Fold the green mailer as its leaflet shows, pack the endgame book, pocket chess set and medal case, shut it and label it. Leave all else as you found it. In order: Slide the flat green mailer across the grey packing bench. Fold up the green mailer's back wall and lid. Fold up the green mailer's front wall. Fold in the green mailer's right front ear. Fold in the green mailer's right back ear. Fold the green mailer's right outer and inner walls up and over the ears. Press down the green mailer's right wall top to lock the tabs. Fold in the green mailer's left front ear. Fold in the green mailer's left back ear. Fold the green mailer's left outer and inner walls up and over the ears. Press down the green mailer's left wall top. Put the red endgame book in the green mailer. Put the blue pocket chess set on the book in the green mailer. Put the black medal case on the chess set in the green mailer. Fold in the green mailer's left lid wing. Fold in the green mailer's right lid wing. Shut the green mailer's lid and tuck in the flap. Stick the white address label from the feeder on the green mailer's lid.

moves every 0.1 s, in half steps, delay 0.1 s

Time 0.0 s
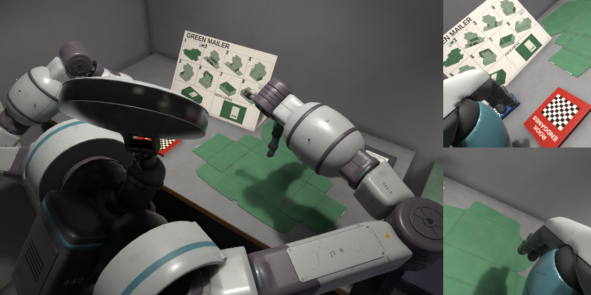C542 R554686466500600499579500561119t521486652i530630654m506630655e596648354 L420688514500600499421500439119t521514652i530370654m506370654e317698455

hold
R500498500 L500498500
R500490500e497514503 L500490500e503498503
R500480500e496522506 L500480500e506492504
R500472500e494514506 L500472500e504482505
R499464498e491502505 L499466498e504476505
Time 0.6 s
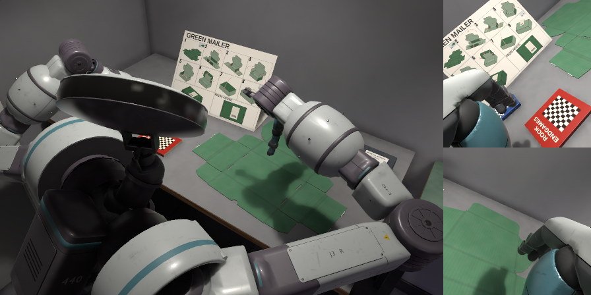C542 R554683466500600500579500561119t521486652i530630654m506630655e596651355 L420685514501600500421500439119t521514652i530370654m506370654e318697456

R500456500e491492505 L500458500e504468505
R500448500e489484506 L500450500e503462510
R500444500e490482507 L500442500500500500500e505460515
R500448500499500498500e489478506 L500444500e504462513
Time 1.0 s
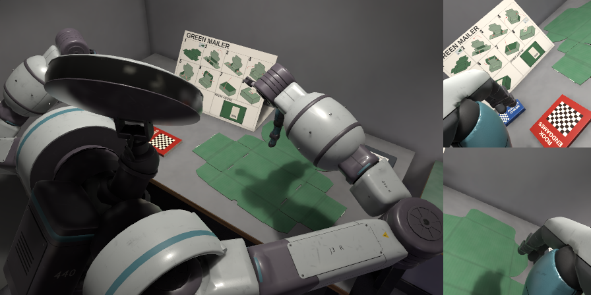C542 R554674466500600500579500561119t521486652i530630654m506630655e594649356 L419676513501600500421500439119t521514652i530370654m506370654e319691457

R500450500e491474505 L500450500e503462510
R500454500e492472502 L500456500e502464506
R500454500e492472501 L500456500e504464505
R500456500e492470501 L500454500e504464505
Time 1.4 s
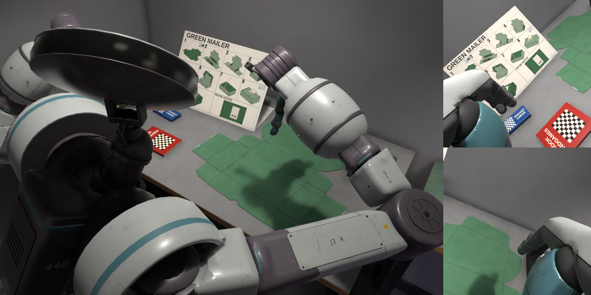C542 R554663466501600500579500561119t521486652i530630654m506630655e592644357 L420665513501600500421500439119t521514652i530370654m506370654e320682460

R498454501502500499500e492468501 L501454502502500499500e504462505
R498452501e492468501 L501452502e502462506
R500454500e492468501 L500456500e504464505
R502454499e490466501 L499454498e504464505
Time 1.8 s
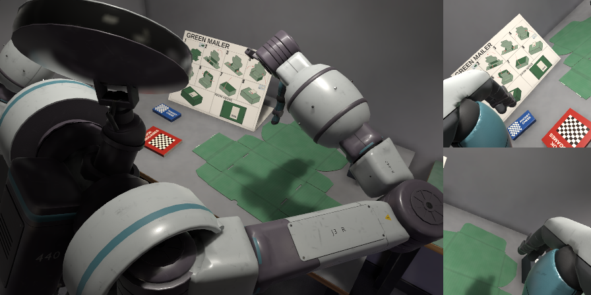C542 R554653466501600500579499561119t521486652i530630654m506630655e590637357 L420655514501600500421501439119t521514652i530370654m506370654e320674461

R502454499e489466499 L500454500e504462505
R500450500e489462499 L500452500e504460505
R500452500e489460499 L500452500e503460503
R500452500e489460497 L498452501499500498500e501460504
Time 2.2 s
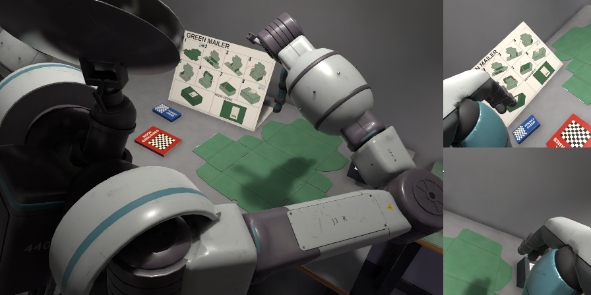C542 R554642466501600500579499561119t521486652i530630654m506630655e588630357 L420645514501600500421501439119t521514652i530370654m506370654e321666463

R499456498e488464495 L498456501e501464502
R497458499e486466496 L499458498e503464501
R498456501501500497500e486460494 L499458498e503462501
R500454500e483460493 L500456500e503462503
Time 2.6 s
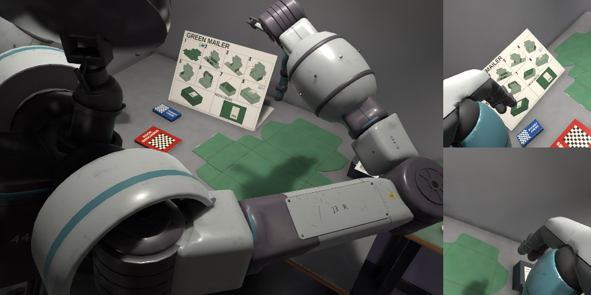C542 R554633466501600500579499561119t521486652i530630654m506630655e585622356 L419636513502600500421502439119t521514652i530370654m506370654e322658463

R500456500e480462492 L500458500e503462501
R500456500e478458490 L500456500e501460502
R500460500e477460488 L498456501e501460502
R499462498e473466488 L498458501e501462504
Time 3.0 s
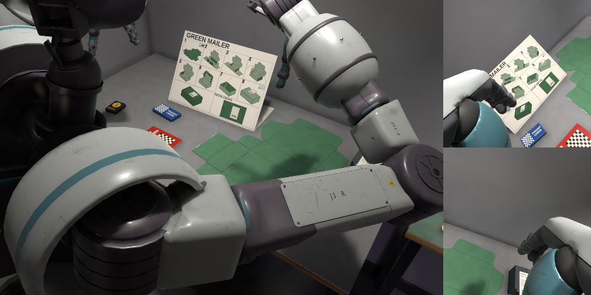C542 R554623466502600501579498561119t521486652i530630654m506630655e581613355 L419626513502600500421502439119t521514652i530370654m506370654e322649464

R500468500500500500500e470470486 L500464500e501466502
R500478500e467474483 L500474500e497470499
R502490499499500503500e473490488 L500484500501500502500e500478500
R503500501e480508498 Le503490501
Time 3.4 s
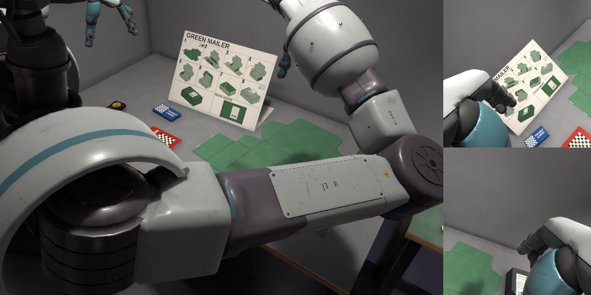C542 R554616466502600500579499561119t521486652i530630654m506630655e575606352 L419619513502600500421501439119t521514652i530370654m506370654e322642464

R503514501499500503500e489522504 L503502501499500503500
Re497512505
hold
hold
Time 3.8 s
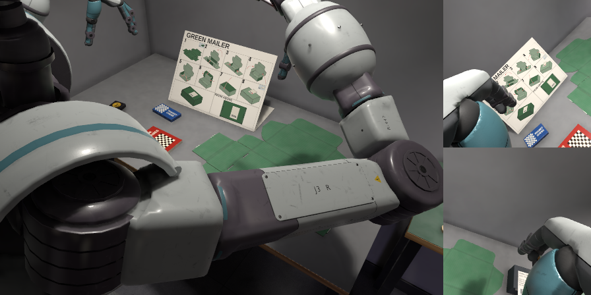C542 R555618466500600499579501561119t521486652i530630654m506630655e572609351 L420619514500600499421499439119t521514652i530370654m506370654e322640465

hold
L499498498 B498499501
B492495507
B481488516
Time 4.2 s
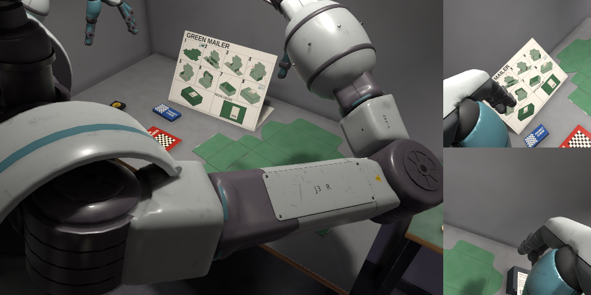C542 R554617466500600499579500561119t521486652i530630654m506630655e572609351 L419619513500600499421499439119t521514652i530370654m506370654e322640465

B470480525
B460473533
B453468539
B448465543
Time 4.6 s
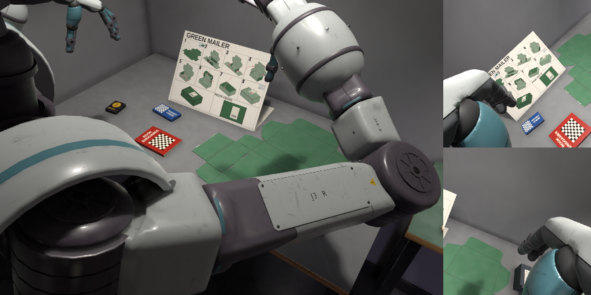C542 R542618463500600499575501566119t521486652i530630654m506630655e567609348 L405619501500600499425499434119t521513652i530370654m506370654e310640444

B447464545
B448464544
B452467541
B458471536
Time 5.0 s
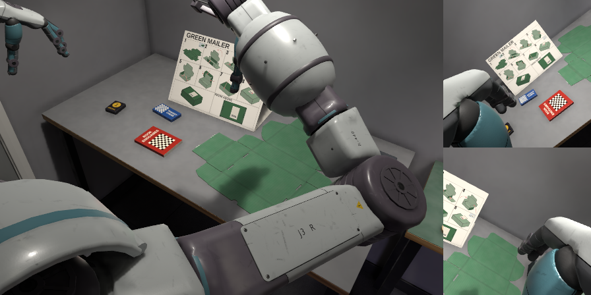C542 R518617449500600499566500575119t521486652i530630654m506630655e559609340 L377619469500600499434500425119t521514652i530370654m506370654e291640402

B465476530
B475483522
B486491512
hold
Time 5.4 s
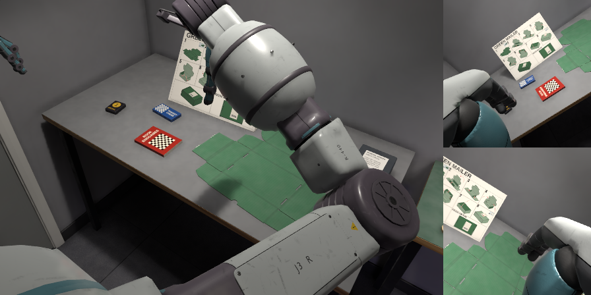C542 R503616438500600500559500581119t521486652i530630654m506630655e553609334 L360618445501600500441500419119t521514652i530370654m506370654e282641371

hold
hold
hold
hold
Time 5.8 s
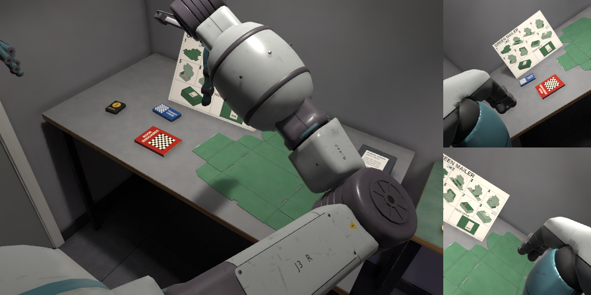C542 R503617439500600499558501581119t521486652i530630654m506630655e553609334 L360619446500600499442499419119t521514652i530370654m506370654e281640370

hold
hold
hold
hold
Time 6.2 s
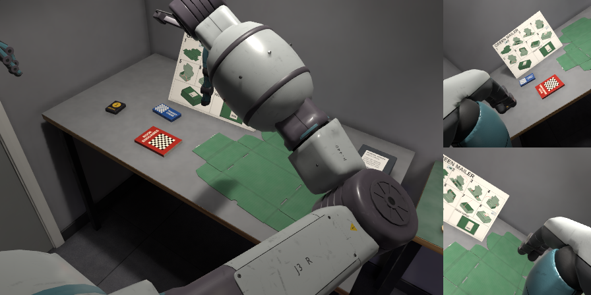C542 R502616438500600500558500581119t521486652i530630654m506630655e553609334 L360618444500600500442500419119t521514652i530370654m506370654e281640370

hold
R527526498498502501500 L546526519499502503500
R553554495 L593552541
R569572499496502501500 L618566552497502503500
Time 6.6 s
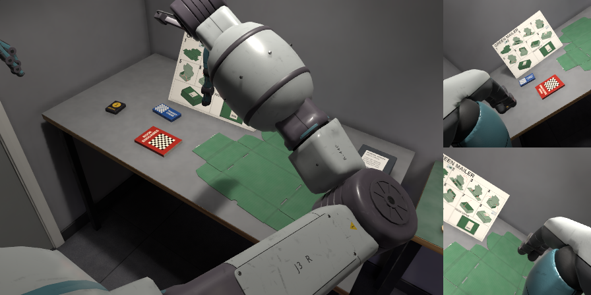C542 R504618438500600499559500581119t521486652i530630654m506630655e553609333 L363620446500600499441499419119t521514652i530370654m506370654e281639371

R571568500496504501500 L621564556499502503500
R565562500496504501500 L615562551501504502500
R558558496496502501500e517520463 L605558546500504500500
R541540495498502501500e514510472 L576544532
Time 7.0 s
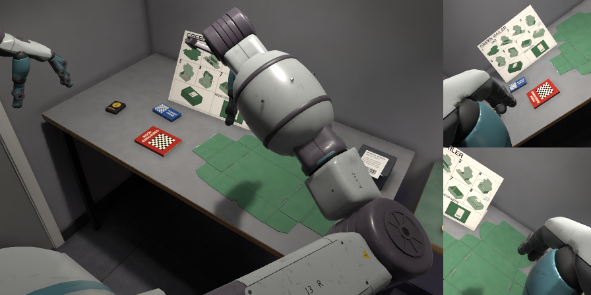C542 R518633438499600496560504580119t521486652i530630654m506630655e557616324 L387634457496600497440495420119t521514652i530370654m506370654e281622386

R524524496 L544526519
R512514498 L528516510501502497500
R512512498 L524514509
R513514500 L525514511
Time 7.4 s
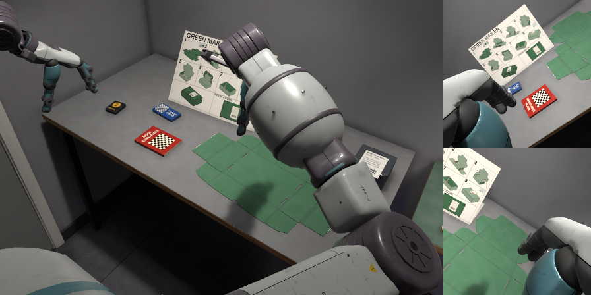C542 R525639437499600495561505579119t521486652i530630654m506630655e559618320 L399641462495600497439494421119t521514652i530370654m506370654e282606396

R515514501 L525514511e506456519
R515514500498502501500 L519512513500500500500e513508515
R515512500 L519512513e525566513
R511512501 L523514512e532578515
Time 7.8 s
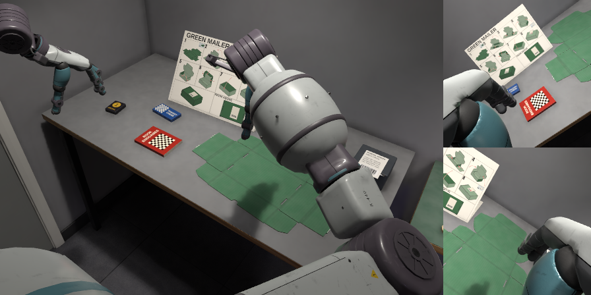C542 R528642437498600494561506579119t521486652i530630654m506630655e560619319 L403644464495600497439494421119t521514652i530370654m506370654e284599401

R513516500 L527516512e537570517
R523524499 L540522519501500502500e556586524
R533532498498502501500 L557532526e573594531
R539542498 L568540528499502503500
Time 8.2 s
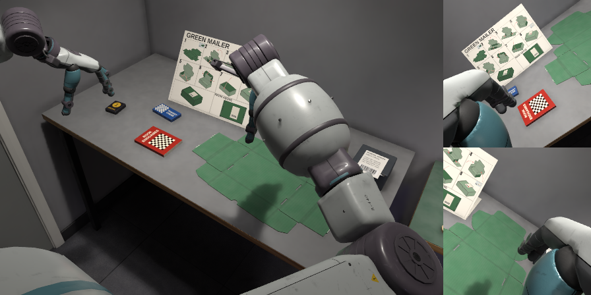C542 R531646437499600494562506578119t521486652i530630654m506630655e560620317 L409647467495600497439494421119t521514652i530370654m506370654e293617404

R548548499497502503500 L579546537499502504500
R557552501498502501500 L597554546499502504500
R563564499496504501500 L611564550499502504500
R566568497 L615566551499504503500
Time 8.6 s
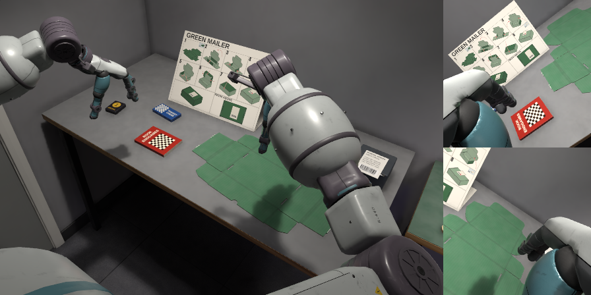C542 R541656437497600491563509577119t521486652i530630654m506630655e561623313 L427657475492600495438491422119t521514652i530370654m506370654e314634413

R566564497498504501500e505512477 L614566554501504502500
R566564496498504501500 L613566552501502502500
R564564496496502501500 L613566550501502504500
R564566496496502501500 L611568552501502504500
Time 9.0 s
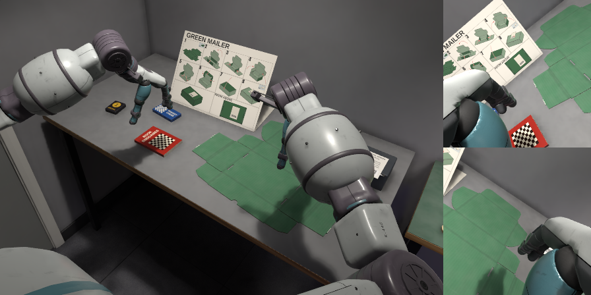C542 R554670436496599488565512575119t521486652i530630654m506630655e561627309 L451670486489599493436488424119t521514652i530370654m506370654e341645420

R562566497498504501500 L612568554501502502500
R564566496498504501500 L611568552501502502500
R565566498498504501500 L613568552501502502500
R565564498497502499500e495506504 L613568552501502502500
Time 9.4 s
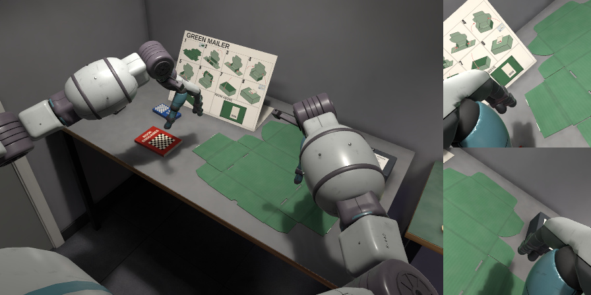C542 R568684435494599485566515573119t521486652i530630654m506630655e560630308 L475684497486599492435484426119t521514652i530370654m506370654e369648424

R562564497497502499500 L611568550503502501500
R562560497498504501500 L606566548503502501500
R547550497 L583554536
R523526499 L542528520
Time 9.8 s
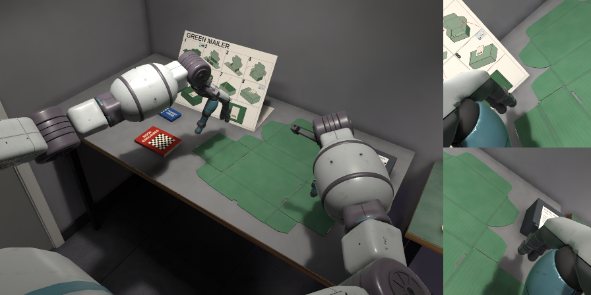C542 R581697435493598483568517572119t521486652i530630654m506630655e558632310 L499697507483598491434482427119t521514652i530370654m506370654e399643424

L506510506504500499500
R496494499
R496498499499500498500
R500502500
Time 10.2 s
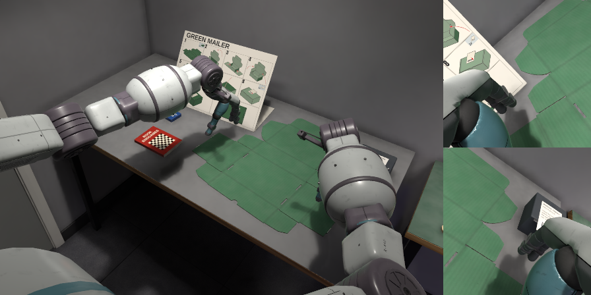C542 R584700435493598483568517571119t521486652i530630654m506630655e558633310 L504700509483598492434482427119t521514652i530370654m506370654e407641423

hold
L503504503
L501504502
L500502500
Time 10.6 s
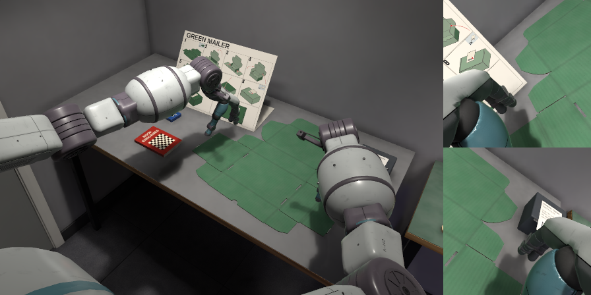C542 R585701435493598482568517571119t521486652i530630654m506630655e558633310 L505701510483598492434483427119t521514652i530370654m506370654e407641423

hold
hold
R500506500 L500506500
R502528499 L502528499
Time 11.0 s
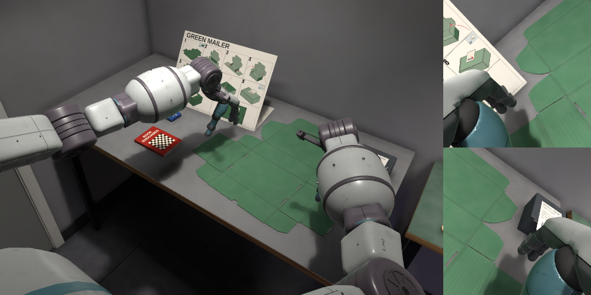C542 R584701435494598483568517571119t521486652i530630654m506630655e558633310 L504701510483598492434483427119t521514652i530370654m506370654e407641423

R502552499 L502554499
R502566499 L502568499
R502564499 L503564501
R502548499e491512505 L503546501
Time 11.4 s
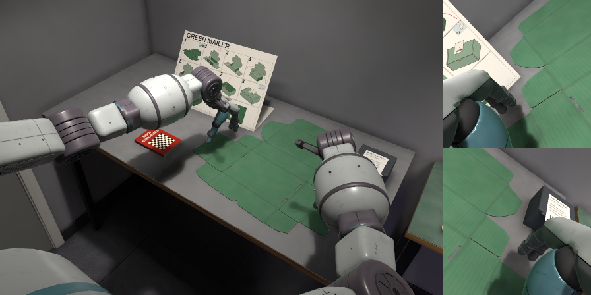C542 R585710435493598482568518571119t521486652i530630654m506630655e555636312 L505711509483598492434482427119t521514652i530370654m506370654e410643421

R499532498 L501532497
R500520500 L497522499
R500524500 L495530497
R500520500 L496530499
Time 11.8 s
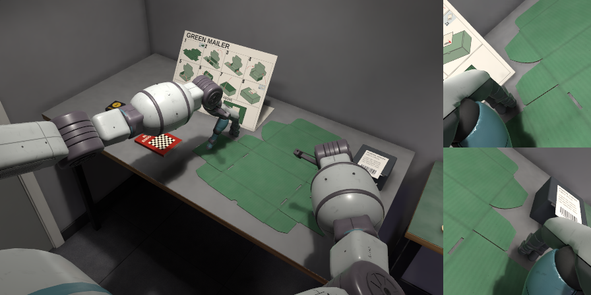C542 R585717434494598483568517571119t521486652i530630654m506630654e553638313 L505717510484598493434484427119t521514652i530370654m505371654e412644420

Lm501498501
L498526501
hold
L498522501m501497502
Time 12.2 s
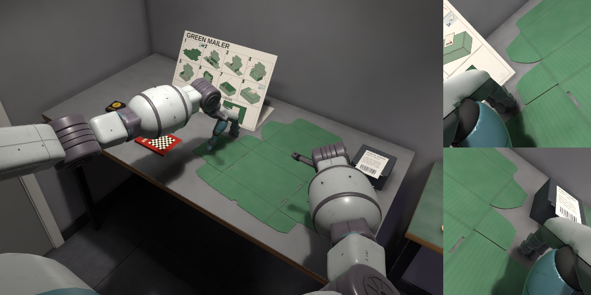C542 R584718434496599485568514572119t521486652i530630654m505631653e553639312 L505717510486599496433488427119t521514652i530370654m505371653e411646419

R503510501m501499502 L498512501
R503506503 L497502499m501497502
R501502504 L498500494m501497502
R498498501 L500502487
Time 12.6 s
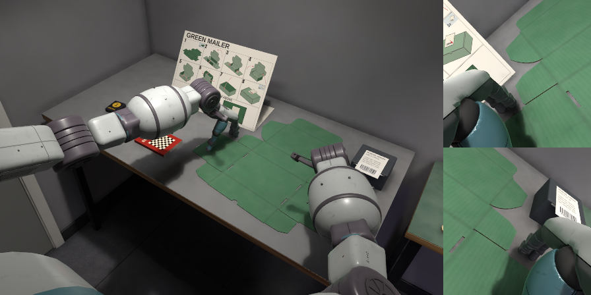C542 R584718434496599485568514572119t521486652i530630654m505631654e554640311 L505717509486599496433487426119t521514652i530370654m505369654e409647419

R488498495 L501504483m502500501
R480500490 L500504479m503502501
R476502478m502498501 L492504469m504504501e481506500
R478502465 L482504457m503506501
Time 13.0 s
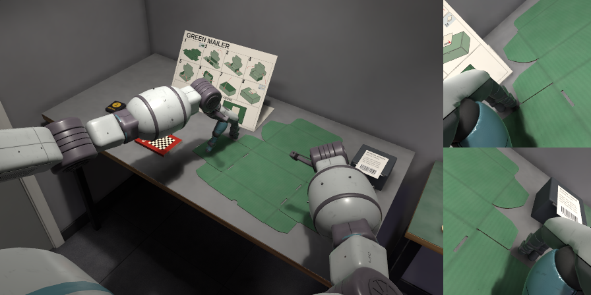C542 R582717433495599484568515571119t521486652i530630654m506632655e554640310 L505717506485599495434486426119t521514652i530370654m505365655e407649419

R478502450m501497501 L471504448m502507501
R473502442497498503500m500497500 L466504440494498502500
R473504442497496503500e521502443 L462506435495496504500m500505500
R475504447499496503500m499498500e519498448 L461506437497496503500m499504500
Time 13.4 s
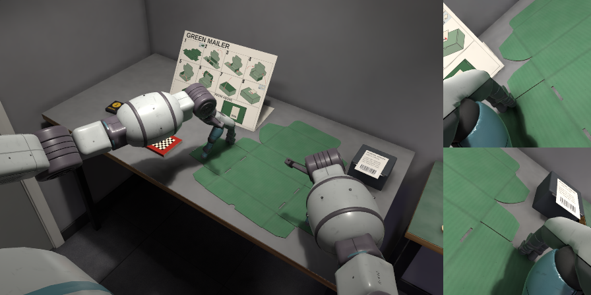C542 R577717424495598483568516572119t521486652i530630654m507630655e558642300 L500716496484599494434485426119t521514652i530370654m508369655e395655417

R476504453499494503500m499499500 L461506437496496501500
R477504455499494503500 L461504437494494502500m499502500
R476504457497494503500m499500499 L459504438495492504500m499500500
R476504457498494501500 L459504438497492503500
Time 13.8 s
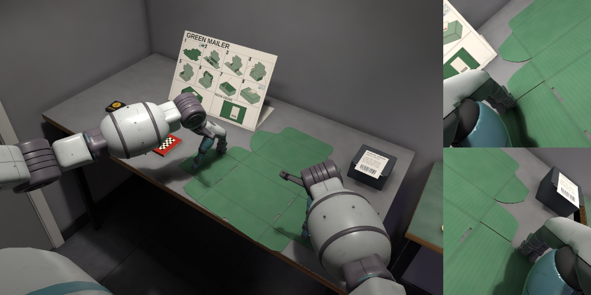C542 R572717414495598483565516575119t521486652i530630654m506629655e561642289 L493717483485599493437484424119t521514652i530370654m507372655e382661413

R476504459498494501500m500501500 L459504440499494503500m499500500e444518484
R476504457499494503500 L459504440498494501500m500499499e446514484
R474504460499494503500 L463504443496494501500e453514484
R477504461 L466504448496496501500m500499500
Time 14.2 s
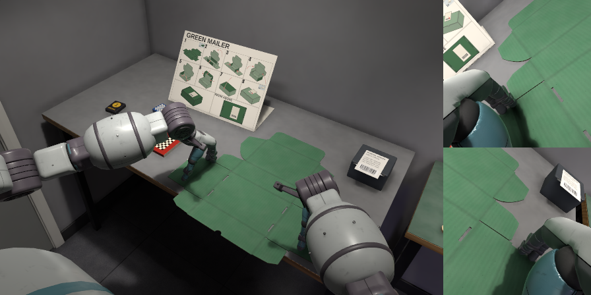C542 R567717405496598483561516577119t521486652i530630653m506631655e563642280 L484717470485598492441484421119t521514652i530370654m506371655e369666410

R478506465498496501500m500499500 L471506455
R482504470 L478502465499498503500
R488504483 L487504479
hold
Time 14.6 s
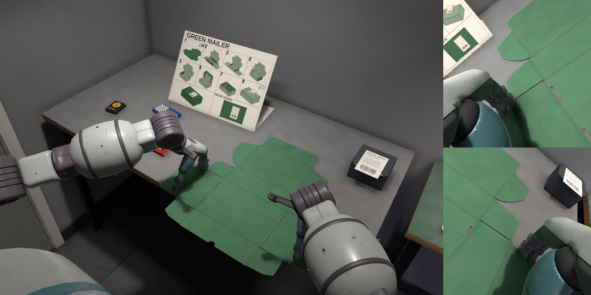C542 R562717398496598483559516579119t521486652i530630653m506631655e564642273 L478717460485598491443484420119t521514652i530370653m506369654e362668406

R500504500499500503500
Rm500498500 L500504500
Lm500501500
R499504498
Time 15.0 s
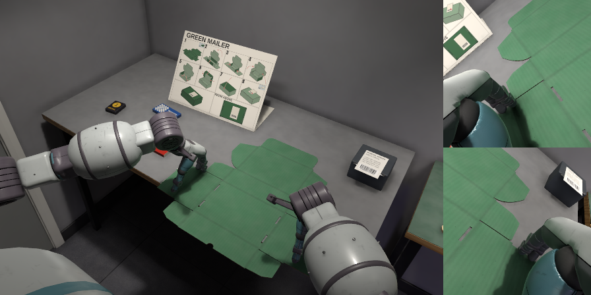C542 R562717397496598483559517579119t521486652i530630654m506631654e564642272 L477717460484598491443483419119t521514652i530370654m506369654e361668406

R496504493 L496504495
R493504490 L493504492m500502500
R493504492
hold
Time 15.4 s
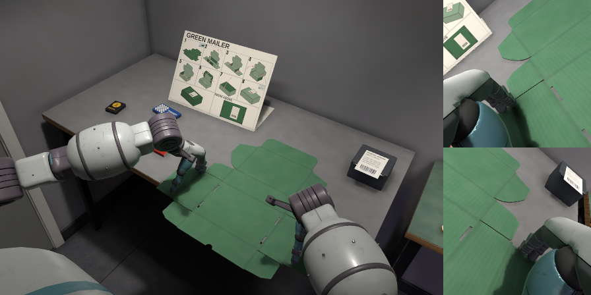C542 R561717396496598483559516579119t521486652i530630654m506631654e564642271 L477717459484598491443483419119t521514652i530370653m506369654e360668406

hold
Lm500502501
R501498502 L501496502
R504476513m500498501e507484515 L502466512498502501500m501502501
R512450525499502504500 L504434518499508498500
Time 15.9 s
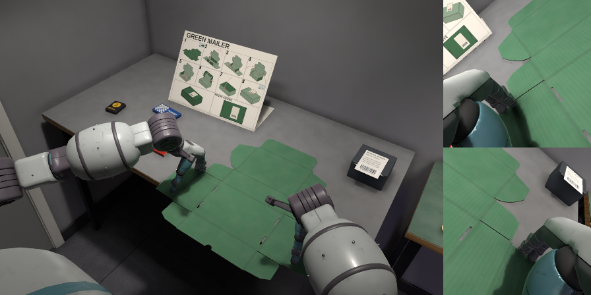C542 R561717396496598482559517579119t521486652i530630654m506630654e564642271 L477716458484598490443483420119t521514652i530370654m506370655e360669406

R525440532506508519500m500500501 L513436489499530496500m500499500
R529460526512514536500m500501500 L520468445498552492500
R535476518515518546500 L524494417497562490500
R538480515517520547500m500501499 L527500409499564490500
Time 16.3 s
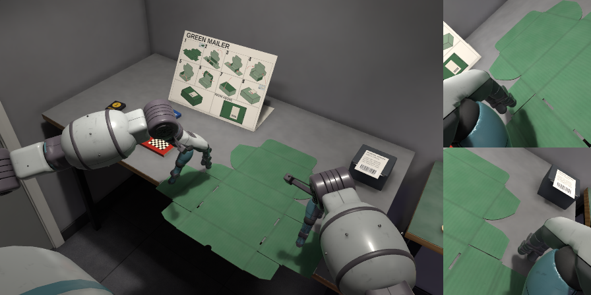C542 R565707402478597488561523576119t521486652i530630654m506630655e566638273 L480706453486599494423485437119t521514652i530370654m506370655e358664409

R538488513518520549500 L527508407499564490500
R536492514520520548500 L525510410496564489500
R534492514519520546500 L525510410496566489500
R533492512517522547500 L525508410496566489500
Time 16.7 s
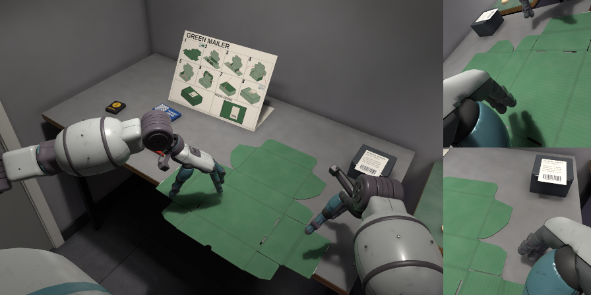C542 R572703406445583505561535571119t521486652i530630654m506630654e565640271 L485707434491600499403491480119t521514652i530370654m506370655e354664409

R531496511517522547500 L525508410496566489500
R532498513517520547500e485524507 L525510410497564490500
R532498513517520547500 L525516410495564491500
R530496514517520547500 L525524416495560491500
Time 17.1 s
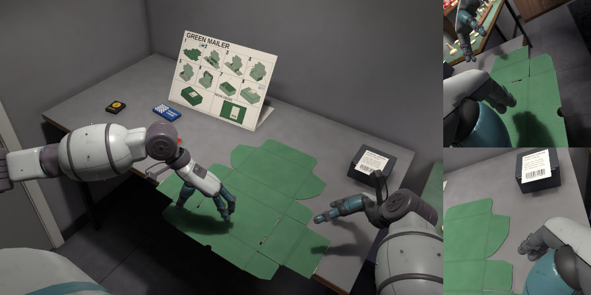C542 R577700410422558524556548567119t521486652i530630654m506630654e562644272 L491709415498600501404498527119t521514652i530370654m506370655e355663410

R529498512517520547500 L517544442496542493500
R523498513517520545500 L509560470497522497500
R509506514509516533500 L501556489
R494512513500512521500 L501536497
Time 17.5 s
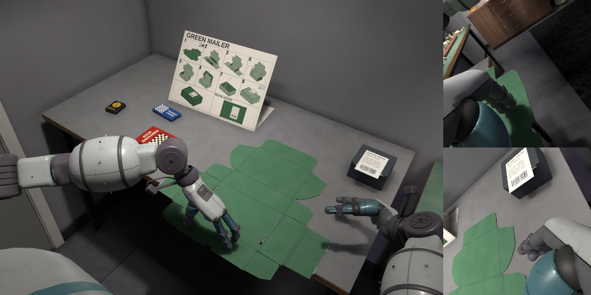C542 R582698413413527541548557566119t521486652i530630654m506630654e557651276 L494718405502600499414502551119t521514652i530370654m506370655e360666409

R487514513499510515500 L500528500
R485520513499508515500 L497530499
R486520515496508514500 L499530498
R483516518496508514500 L500526500
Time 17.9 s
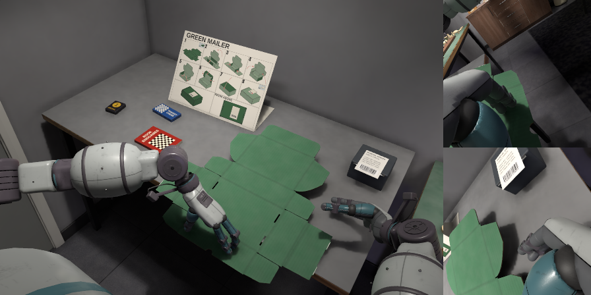C542 R580701417413517546545564562119t521486652i530630654m506630654e554655279 L494724405502600499414502551119t521514652i530370654m506369655e361668407

R462512531497508511500 L500516500
R435510546499506509500 L500508500
R422504557500506506500e482516514 L500502500m500501500
R422502559500506506500e483514518
